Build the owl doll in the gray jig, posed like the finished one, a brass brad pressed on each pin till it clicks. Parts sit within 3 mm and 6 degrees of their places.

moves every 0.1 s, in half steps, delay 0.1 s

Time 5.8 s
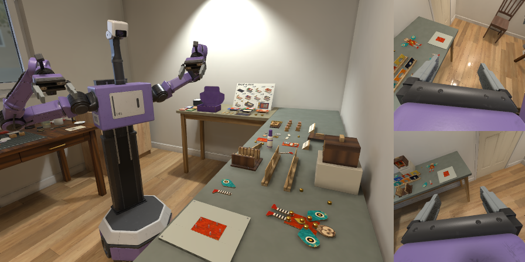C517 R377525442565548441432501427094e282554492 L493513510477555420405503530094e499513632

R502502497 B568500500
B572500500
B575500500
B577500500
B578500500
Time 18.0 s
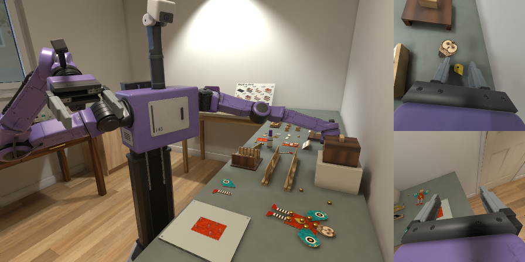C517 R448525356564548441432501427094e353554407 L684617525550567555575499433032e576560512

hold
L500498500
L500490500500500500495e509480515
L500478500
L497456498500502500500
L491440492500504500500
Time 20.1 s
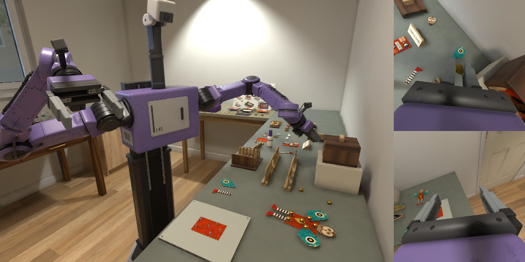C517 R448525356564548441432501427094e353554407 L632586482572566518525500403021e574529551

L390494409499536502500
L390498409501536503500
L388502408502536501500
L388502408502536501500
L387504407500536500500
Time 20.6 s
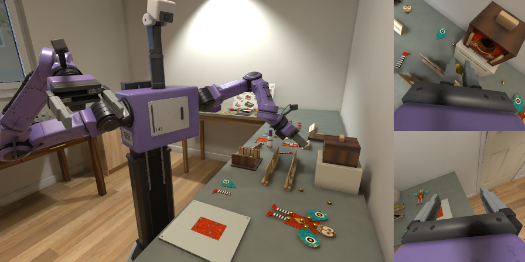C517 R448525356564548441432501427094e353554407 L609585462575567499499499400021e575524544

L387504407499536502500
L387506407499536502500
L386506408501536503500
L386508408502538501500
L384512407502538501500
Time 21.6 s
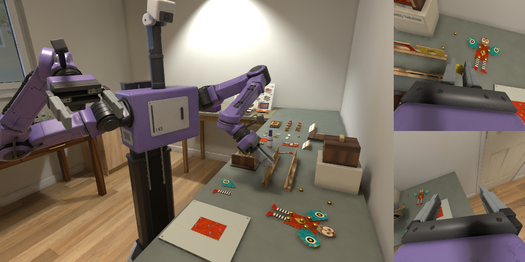C517 R448525356564548441432501427094e353554407 L561588424564567462450500414021e572516508

L383522409499536502500
L383524409502536501500
L383526409502536501500
L382528411499538502500
L383532412499538502500
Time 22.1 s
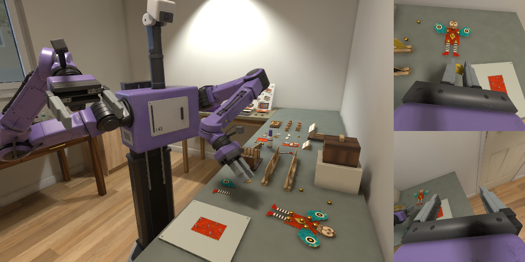C517 R448525356564548441432501427094e353554407 L537593405553567448430500429021e564519488

L384536414499536502500
L387542414499536502500
L387552417499534502500
L402556426499530502500
L422558444499524502500
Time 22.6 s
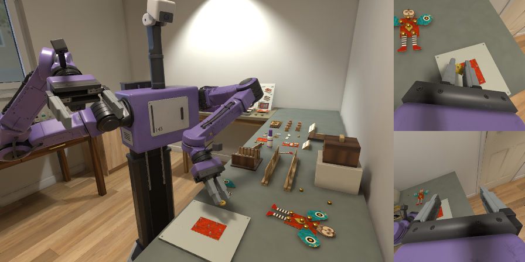C517 R448525356564548441432501427094e353554407 L514601387538567436414500449021e553528472

L449550464500516500500
L471542479500510500500
L488528490
hold
hold
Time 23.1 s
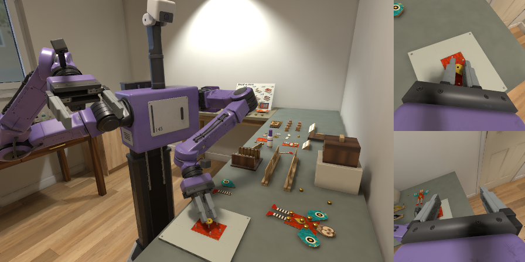C517 R448525356564548441432501427094e353554407 L505610381532567433410500457021e546536465

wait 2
L498502499
L498506496
L498508496
L498508499
L500508500
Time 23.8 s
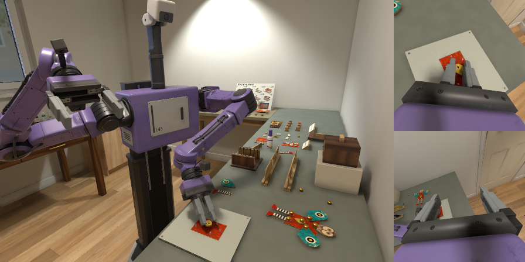C517 R448525356564548441432501427094e353554407 L505612380532567433410499457021e546537465

L500510500
L500512500
L500514500
L500514500
L500512500
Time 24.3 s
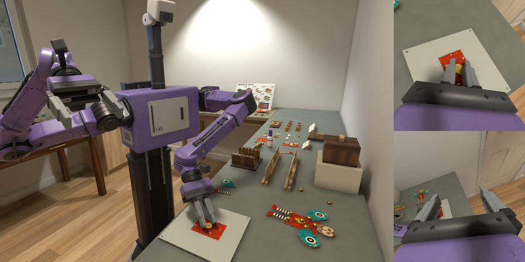C517 R448525356564548441432501427094e353554407 L505614380532567433410499457021e545539465

L500508500
hold
hold
hold
L500506500502500501510
L500506500502500501507
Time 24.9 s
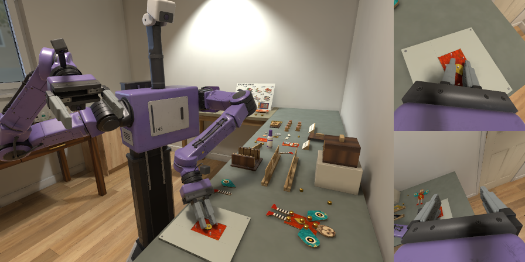C517 R448525357564548441432501427094e353554407 L505615380532567432410499457021e545540464

L502506501
hold
L502500501
L502490501
L503472502
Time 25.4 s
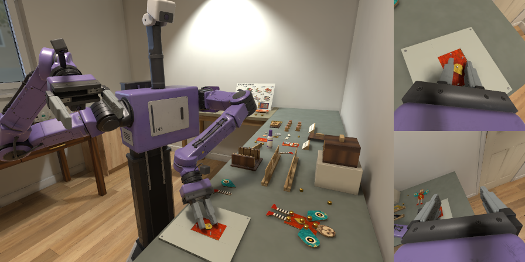C517 R448525356564548441432501427094e353554407 L505615380532567433410499457028e545540464

L505450503
L521436519500496500500
L550430540500490500500
L579438566500484500538
L599450579500482500500
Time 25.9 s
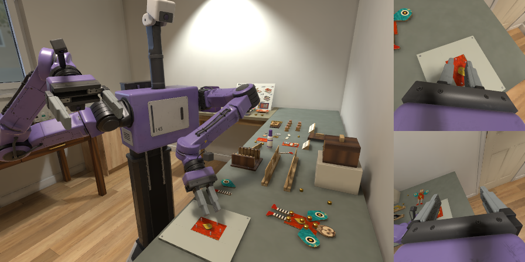C517 R448525356564548441432501427094e353554407 L509604384533567434411499454031e549533468

L606462586502480501500
L608470590502478501500
L608476590502478501500
L608480590503476499500
L608484590503478499500
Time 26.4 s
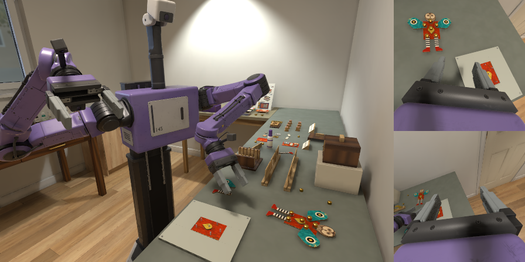C517 R448525356565548441432501427094e353554407 L531596402542568439418499442066e564524485

L610486591503478499500
L611490594502478501500
L611490594500476500500
L609492593500476500500
L609492593502476501500
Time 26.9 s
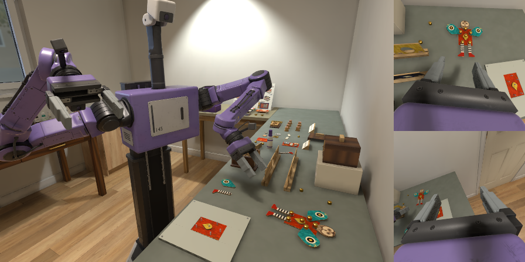C517 R448525356565548441432501427094e353554407 L554593422550568447428499430066e574521507

L610494591502478501500
L611494594502478501500
L609498593503478499500
L609498593503476499500
L609498593503476499500
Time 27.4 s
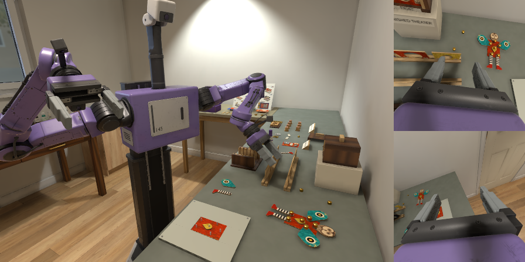C517 R448525356565548441432501427094e353554407 L576592441557569456440499420066e577525535

L609498593500476500500
L609500593500478500500
L609502593500478500500
L609502593502478501500
L608502595502478501500
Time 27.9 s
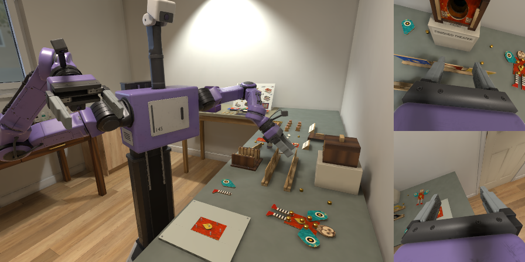C517 R448525356564548441432501427094e353554407 L599592460563570466454499411066e571537560

L606504593502478501500
L606504593503476499500
L606506593503476499500
L607504592501478498500
L607506592500478500500
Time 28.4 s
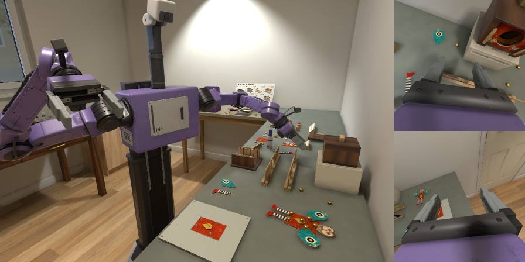C517 R448525356564548441432501427094e353554407 L621593480567571478469500405066e562551573

L607506592500478500500
L606508593500478500500
L604508592500478500500
L604510592500478500500
L604512592502478501500
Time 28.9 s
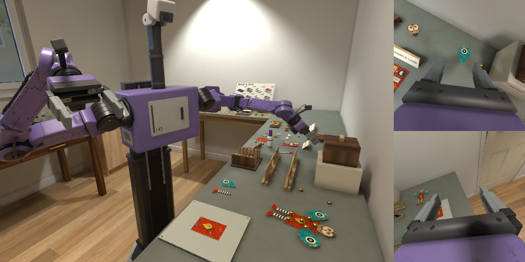C517 R448525356564548441432501427094e353554407 L643594500569571488484499401066e558556576

L606512591502478501500
L606514591500478500500
L604516590500478500500
L603520591500478500500
L601524590502478501500
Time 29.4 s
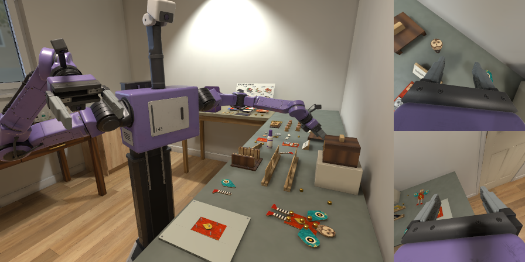C517 R448525356564548441432501427094e353554407 L665598519570572499499499400066e562552573

L601530590502480501500
L592532579500482500500
L576532567501484498500
L554530542499488497500
L532528524
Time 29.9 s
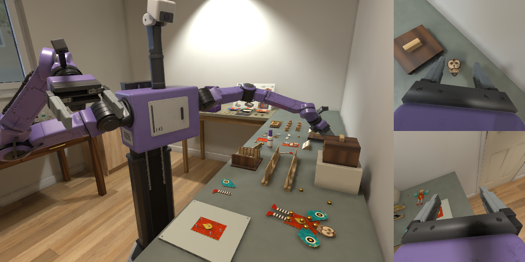C517 R448525356564548441432501427094e353554407 L684604537568572509513500401066e571540561

L516522508
hold
hold
L500500500
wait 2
L500510500
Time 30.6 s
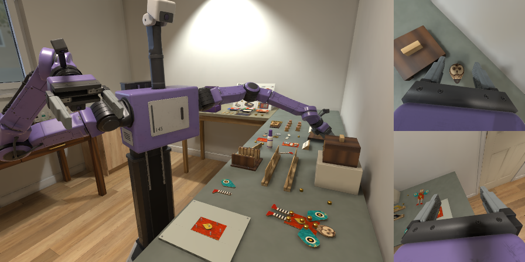C517 R448525356564548441432501427094e353554407 L687608539569572510515499401066e574539555

L500522500
L500534500
L500538500502500501500
L500534500
L500528500
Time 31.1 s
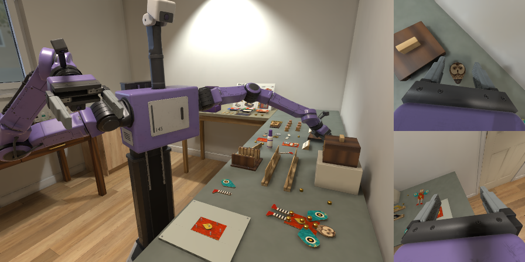C517 R448525356564548441432501427094e353554407 L687612539569572510515500401066e575540553

L499520502
L498514499
hold
L500504500
hold
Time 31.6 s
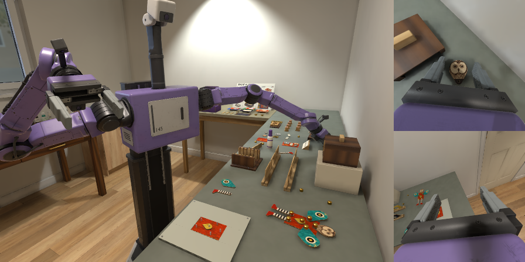C517 R448525356564548441432501427094e353554407 L687617539569572510515500401066e576541550

hold
hold
L500502500500500500473
hold
hold
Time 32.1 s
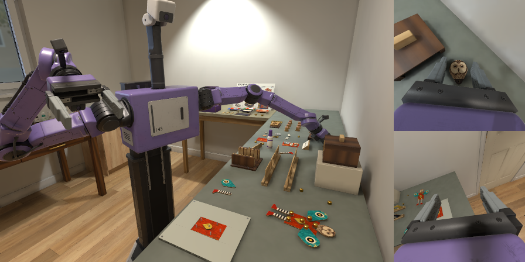C517 R448525356564548441432501427094e353554407 L687617539569572510515500401044e576542550

hold
L502496501
L502486501500500500495
L498470499
L493450496500502500500
L479432481500504500500
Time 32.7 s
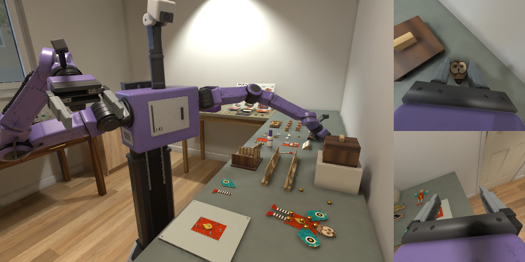C517 R449525356564548441432501427094e353554407 L688615539569572510515500401043e575541551

L460418462500506500500
L440418439500508500500
L423428421500510500500
L413440410500512500500
L408452406500514500500
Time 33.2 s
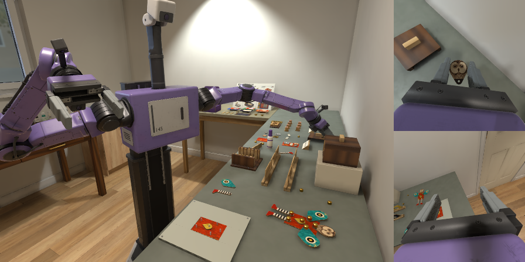C517 R448525356564548441432501427094e353554407 L679600531569572507510500401043e568542565

L407462405500514500500
L405470404500514500500
L402476402500514500500
L402482402499514502500
L399486403499514502500
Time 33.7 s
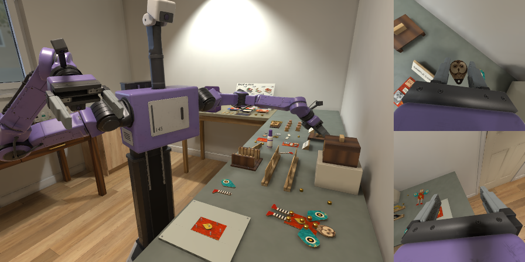C517 R448525356564548441432501427094e353554407 L659591511570572500500500400043e563551571

L402490402499514502500
L400492401500514500500
L400494401502514501500
L399496403502514501500
L400498401501516503500
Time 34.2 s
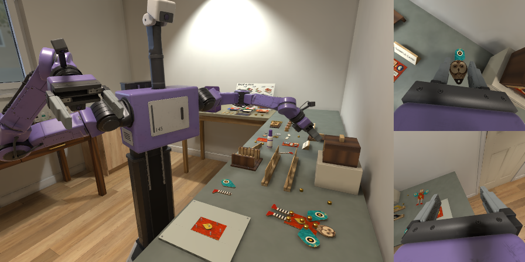C517 R448525356564548441432501427094e353554407 L639589490570571493491500400043e565548570

L402500402499516502500
L400502401499516502500
L399502403499514502500e529432430
L399502403499514502500
L402504402501514503500
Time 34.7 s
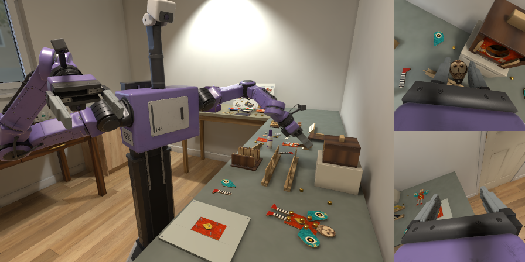C517 R448525356564548441432501427094e353554407 L618588469569572486480500402043e571534559

L402504402500514500500
L402506402500516500500
L399508403500516500500
L400508401499516502500
L400510401499514502500
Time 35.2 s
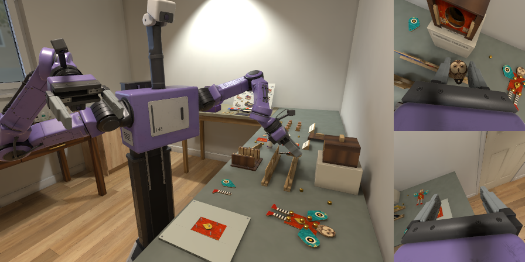C517 R448525356564548441432501427094e353554407 L597589448567572480470500404043e576521537

L402510402499514502500
L402512402500514500500
L402512402500516500500
L402512402500516500500
L400514404499516502500
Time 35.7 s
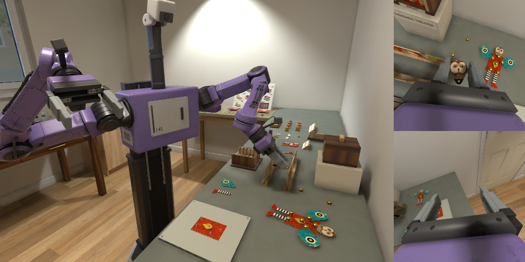C517 R448525356564548441432501427094e353554407 L576591427564572473461501408043e573517511

L400516404499514502500
L400518404499514502500
L403518403500514500500
L402520405500514500500
L403522403498516499500
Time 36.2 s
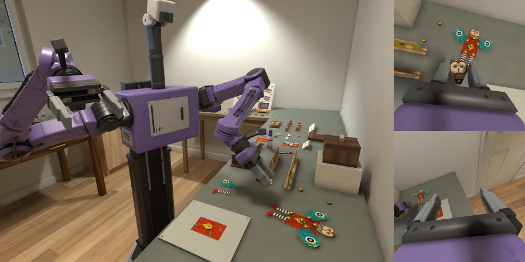C517 R448525356564548441432501427094e353554407 L556595407561572467452500412043e564519488

L402526405497516501500
L405528404497516501500
L407532405499514502500
L408538406500514500500
L416542416500512500500
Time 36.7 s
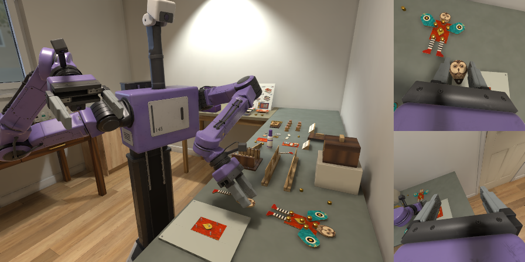C517 R448525356564548441432501427094e353554407 L535601386557572461443500418043e550527470

L431542431498512499500
L452538452
L475532472
L492522487
hold
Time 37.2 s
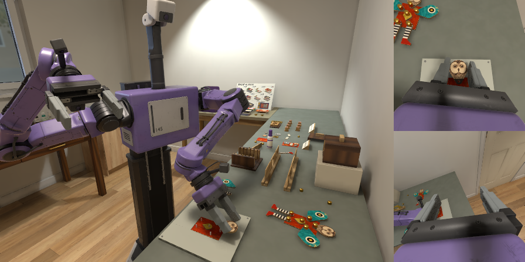C517 R448525356564548441432501427094e353554407 L521609373554572457438500422043e536537460

L501504498500502500500
hold
hold
hold
L502502501
L502504501
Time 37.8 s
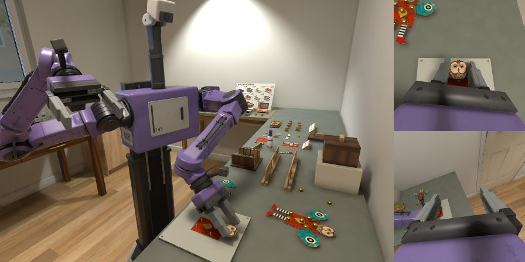C517 R448525356564548441432501427094e353554407 L521611372554572456437500422043e535538459

L502506501
L503506499
L502508501
L502510501
L500510500
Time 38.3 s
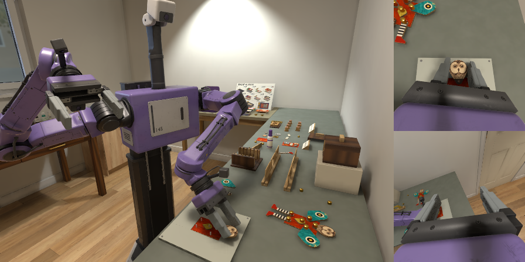C517 R448525356564548441432501427094e353554407 L521612372554572456437500422043e535539459

L500512500
L500510500
L500510500
L500506500
hold
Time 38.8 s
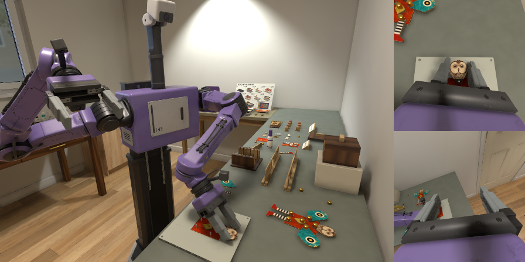C517 R448525356564548441432501427094e353554407 L521614372554572456437500422043e535540459

hold
hold
L500500500500500500510
L500500500500500500507
hold
hold
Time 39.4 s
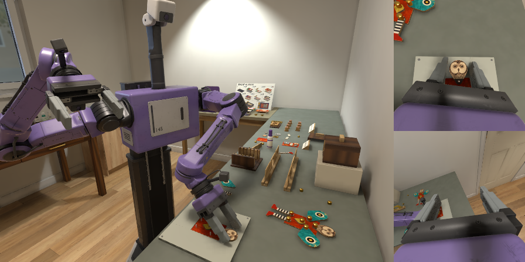C517 R448525356564548441432501427094e353554407 L521615372554572456437500422050e535540459

L499494502
L499486502
L501468503
L501452506
L504440527500496500500
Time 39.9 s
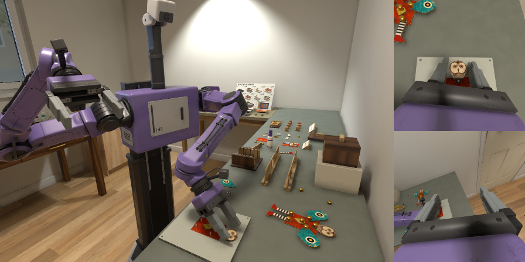C517 R448525356564548441432501427094e353554407 L521612372554572456437500422050e535539459

L507436562502492501500
L512444599502486504529
L515458622502482504500
L516474632502480504500
L516486637503480502500
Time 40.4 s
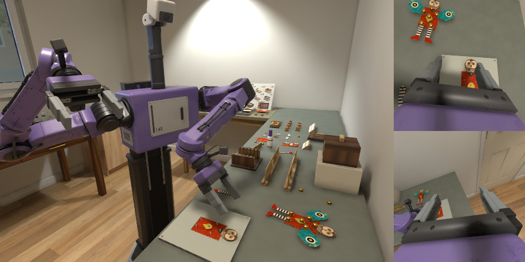C517 R448525356564548441432501427094e353554407 L522600388556573460443499418079e543527465

L516494637505478503500
L514500639505478503500
L514506639504478505500
L514512639504478505500
L516518637504478505500
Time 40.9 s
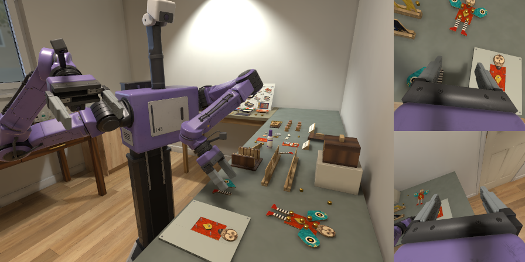C517 R448525356565548441432501427094e353554407 L525599417558575470455499411079e553520475

L516524637502478504500
L513530626503480502500
L512538606503484502500
L507546576503488502500
L505552544
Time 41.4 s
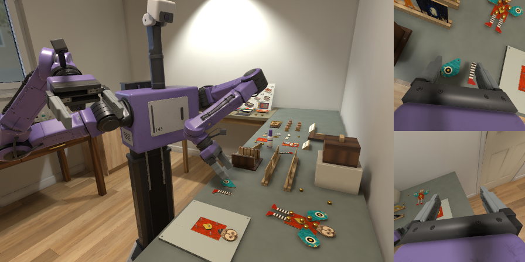C517 R448525356564548441432501427094e353554407 L528605443560577479467499405079e560519483

L501552520
L499546504
L500536500
L500528500
L500520500e492508490
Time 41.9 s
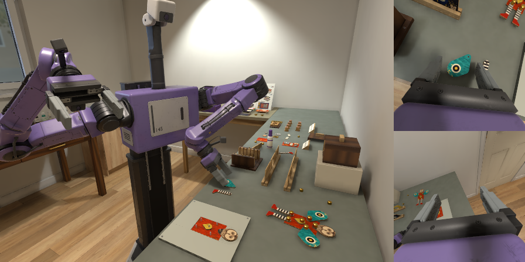C517 R448525356564548441432501427094e353554407 L528615446560578481469500405079e561525481

L500514500
L500508500
L500504500
hold
hold
L500502500500500500473
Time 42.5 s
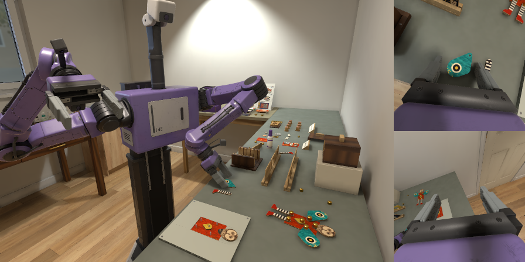C517 R448525356564548441432501427094e353554407 L528617446560578481469500405079e560526480

hold
hold
hold
L500496500
L500486500500500500495
L501472496500504500500
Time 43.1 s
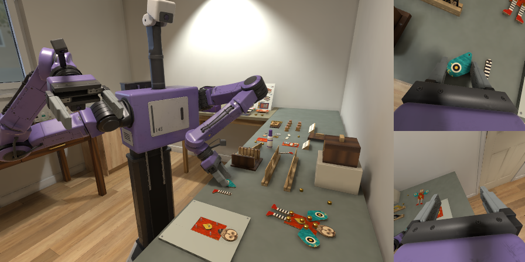C517 R448525356564548441432501427094e353554407 L528617446560578481469500405056e560526479

L499460487500508500500
L498456475500520500500
L494460458500532500500
L494470443500542500500
L493478438500546500500
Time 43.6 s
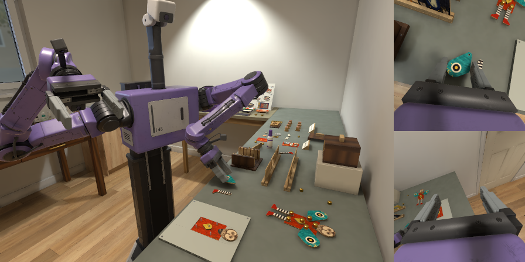C517 R448525356564548441432501427094e353554407 L527610443558578475460500408055e561521483

L492484435500548500500
L491486437499548502500
L491490437499548502500
L490492439499548502500
L490496439498548499500
